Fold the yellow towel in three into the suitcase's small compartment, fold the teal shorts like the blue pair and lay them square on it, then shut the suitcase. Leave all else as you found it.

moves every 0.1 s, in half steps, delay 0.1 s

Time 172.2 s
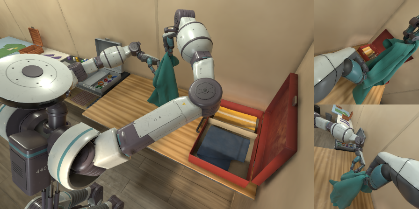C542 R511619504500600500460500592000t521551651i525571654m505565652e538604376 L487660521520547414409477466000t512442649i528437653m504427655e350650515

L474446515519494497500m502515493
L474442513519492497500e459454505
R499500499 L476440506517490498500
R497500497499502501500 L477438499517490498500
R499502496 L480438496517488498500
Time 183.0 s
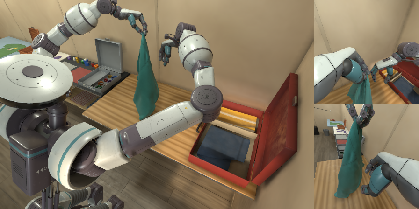C542 R503632505472596491471500596047t521524653i530592655m506591654e540612377 L474593519545581464428509431000t511442649i528437653m504427655e327602508

hold
hold
hold
hold
hold
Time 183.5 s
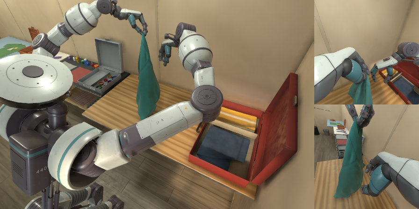C542 R503632505472596491471500596047t521524653i530592655m506591654e540612377 L474593519545581464428509431000t511442649i528437653m504427655e327602508

hold
hold
hold
hold
hold
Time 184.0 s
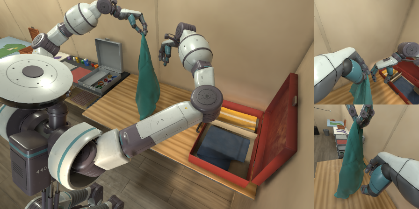C542 R503632505472596491471500596047t521524653i530592655m506591654e540612377 L474593519545581464428509431000t511442649i528437653m504427655e327602508

hold
hold
hold
hold
hold
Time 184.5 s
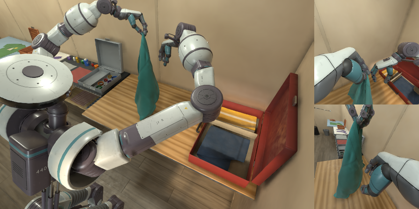C542 R503632505472596491471500596047t521524653i530592655m506591654e540612377 L474593519545581464428509431000t511442649i528437653m504427655e327602508

hold
hold
hold
hold
hold
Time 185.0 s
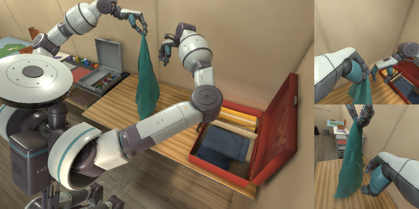C542 R503632505472596491471500596047t521524653i530592655m506591654e540612377 L474593519545581464428509431000t511442649i528437653m504427655e327602508

hold
hold
hold
hold
hold
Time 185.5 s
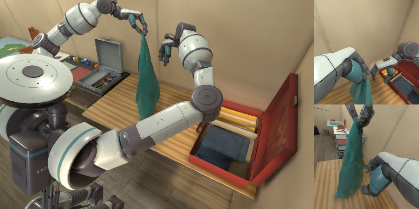C542 R503632505472596491471500596047t521524653i530592655m506591654e540612377 L474593519545581464428509431000t511442649i528437653m504427655e327602508

hold
hold
hold
hold
hold
hold
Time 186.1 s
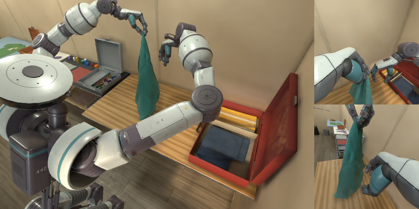C542 R503632505472596491471500596047t521524653i530592655m506591654e540612377 L474593519545581464428509431000t511442649i528437653m504427655e327602508

hold
hold
hold
hold
R512502495498502507500 L499486499501504501500
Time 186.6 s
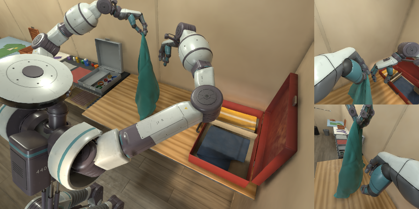C542 R503632505471595491471500596047t521524653i530592655m506591654e540612377 L474593519545582463428509431000t511442649i528437653m504427655e327602508

R525504489498502513500m500501500 L499476499501510501500
R531506486498502515500 L500472497501514501500
R531506486496502517500 L502474496503514503500
R531506486495502515500e505510493 L499474496503514503500
R529504488495502515500t500499500i500501500 L496472496501514501500e516490497
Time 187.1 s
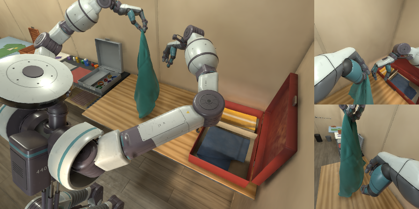C542 R510634502459591489473500596048t521524653i530592655m506592654e542617374 L474587518539583460420509440000t511442649i528437653m504427655e332601508

R528504489496502514500 L495472497501514501500
R525504489496500514500 L499470496503514500500
R528508486495502515500 L500476497503514503500
R530508489495502515500 L500474497501514501500
R522514491496502514500 L499478496503514500500
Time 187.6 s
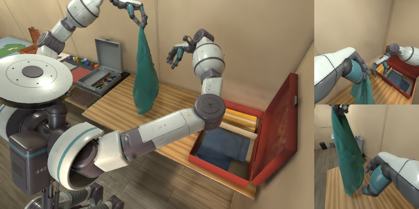C542 R517635498447583486474500597049t521523653i530593655m506592654e543621373 L473580517533584457413509451000t511442649i528437653m504427655e338598508

R512524492498502513500 L497484497503514500500
R507526493498502510500 L497484497503516500500
R509528495497502511500 L499486496501516501500
R510528496498504513500 L500486494501516501500
R512530495498504513500 L500486497504516502500
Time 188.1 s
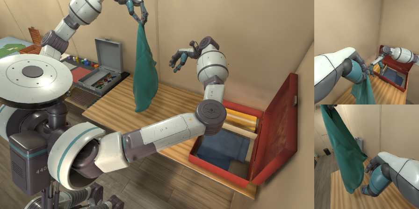C542 R520642497436576486477499597049t521523653i530593655m506592654e545628371 L472576516525586455406509466000t511441649i528437653m504427655e344598507

R510526494497502511500e503516495 L500486497504516502500
R510526494498502510500e503514495 L498484494503516500500
R509526495499502511500e503518492 L496484496503516500500
R507528493498502513500 L497486497501518501500e527490492
R509530495497504511500 L500488497501516501500e527488492
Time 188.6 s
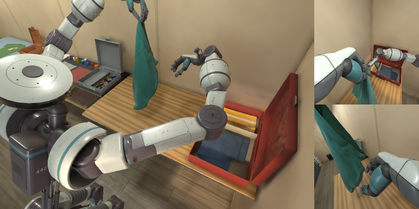C542 R522649495428568485479499598049t521523653i530593655m506592654e545633369 L471572515517587453402509481000t511441649i528437653m504427655e351596506

R512528495497504511500 L500484494503516500500e525488492
R509528495497502511500 L500486494504516502500
R507524493498502510500 L499484496501516501500
R504514496498502507500 L499492496501510501500
hold
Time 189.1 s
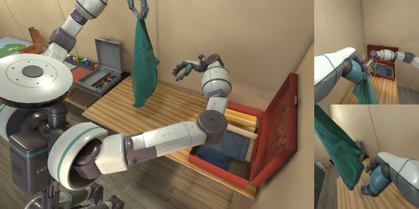C542 R524655494422561485482500598049t521523653i530593655m506592654e546638368 L471569514511588453401509493000t511441649i528438653m504427655e358594504

L497498500
hold
R499500499
hold
L503498500
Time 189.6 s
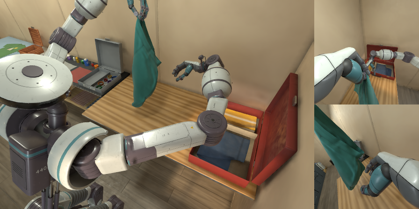C542 R524655494422561485482500598049t521523653i530593655m506592654e546638368 L471569514511588454401509493000t511441649i528438653m504427655e358594504

L501498501
hold
hold
L500500500
hold
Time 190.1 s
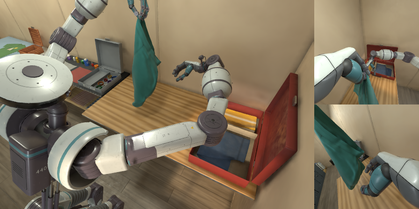C542 R524655494422561485482500598049t521523653i530593655m506592654e546638368 L471569514511588454401509493000t511441649i528438653m504427655e358594504

hold
hold
hold
hold
hold
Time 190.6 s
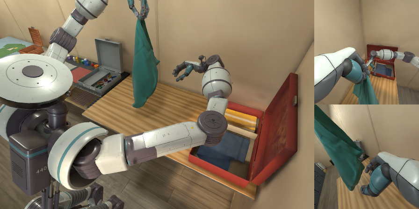C542 R524655494422561485482500598049t521523653i530593655m506592654e546638368 L471570514511588454401509493000t511441649i528438653m504427655e358594504

R500500500
hold
hold
hold
hold
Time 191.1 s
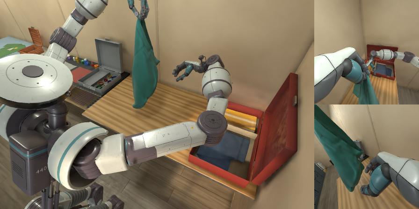C542 R524655494422561485482500598049t521523653i530593655m506592654e546638368 L471570514511588454401509493000t511441649i528438653m504427655e358594504

hold
hold
hold
hold
hold
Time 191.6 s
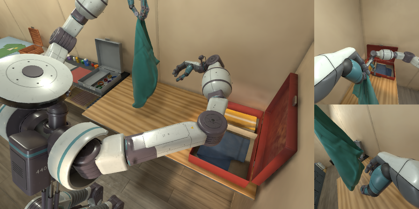C542 R524655494422561485482500598049t521523653i530593655m506592654e546638368 L471570514511588454401509493000t511441648i528438653m504427655e358594504

hold
hold
hold
hold
hold
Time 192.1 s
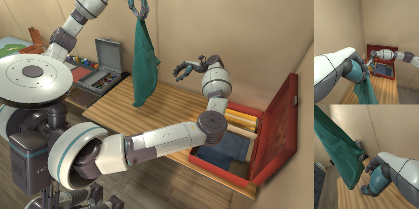C542 R524655494422561485482500598049t521523653i530593655m506592654e546638368 L471570514511588454401509493000t511441649i528438653m504427655e358594504

hold
hold
hold
hold
hold
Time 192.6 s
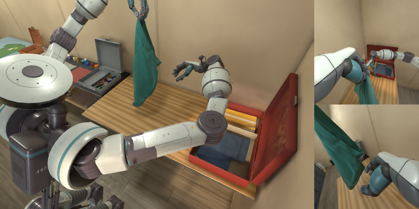C542 R524655494422561485482500598049t521523653i530593655m506592654e546638368 L471570514511588454401509493000t511441649i528438653m504427655e358594504

hold
hold
R499492511501498501500t501499500m500501500 L495498497501504499500
R499486520503496503500i500501500m500502500e493510528 L490498495500508497500
R497486524503494503500e491514538 L488498495500510497500
R499488525501494504500t500499500i500501500e488514538 L489500497500510497500
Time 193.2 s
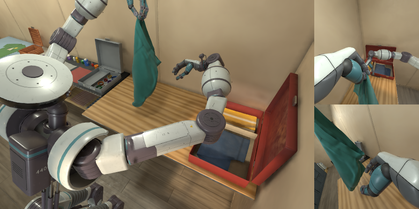C542 R524653497422560484479498598051t522523653i530594655m506594654e545640373 L470570513510588454401510498000t511441648i528438653m504427655e358595505

R499486525 L489498494500510497500
R499486523501496504500t500498500i500501500m500501500 L491498492500510497500
R497484521503494503500 L489498491501510499500
R499484523503494503500i500501500m500501500e485504540 L488498492500510500500
R499484525i500501500e485508540 L489498494499510499500
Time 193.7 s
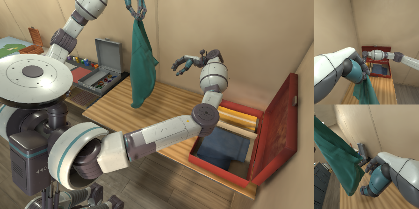C542 R523648504420558481474496597054t521521653i530595655m506595654e541641384 L466569511507588453401512508000t511441648i528438653m504427656e358596505

R499488525500496503500t500499500i500501500m500501500e482510540 L490500495500510497500
R500486524501494504500e481498541 L490500495501510499500
R497486524501494504500t500499500i500501500m500501500e479496540 L489498494501510499500
R493486522500496503500e481502541 L489496491500510497500
R487490525500496503500t500499500i500501500m500501500e478512541 L489498491500510497500
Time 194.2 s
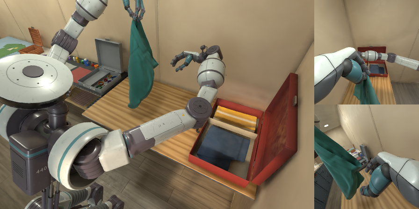C542 R522644511419555478470495595056t521520653i530596655m505596654e536641395 L464569509505588453403515517000t511441648i528438653m504427656e358597506

R484492525501494504500i500501500e478504544 L489498494501510499500
R484492525501494504500t500498500i500501500m500501500 L489500494501510499500
R487488525501494501500i500501500 L489498494500508497500
R487490525501494501500i500501500m500501500 L489498494500508497500
R484490525500494503500i500501500 L489498494501510499500
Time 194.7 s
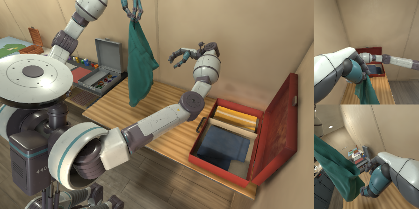C542 R519642517419553475466493594059t521518653i530597655m505597654e529640407 L461569508503589454404516525000t511441648i528438653m504427656e358598506

R484492525500494503500t500499500i500501500m500501500 L489500494500510500500
R486492526500494503500i500501500 L491498492500508500500
R487492525500494503500t500499500i500501500m500501500 L491498492501508499500
R484490525500494503500i500501500 L489498494501510499500
R486490523500496503500 L489498494500510497500e496498498
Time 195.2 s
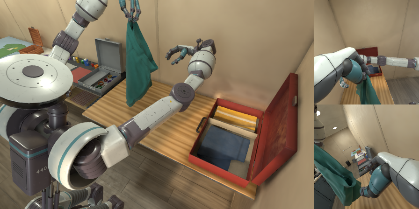C542 R515640524419550470461492592061t521517653i530598655m505599654e519636420 L458569506500589455407517533000t511441648i528438652m504427656e359599506

R491494514501498501500 L493498495e494498500
hold
R501498499
hold
hold
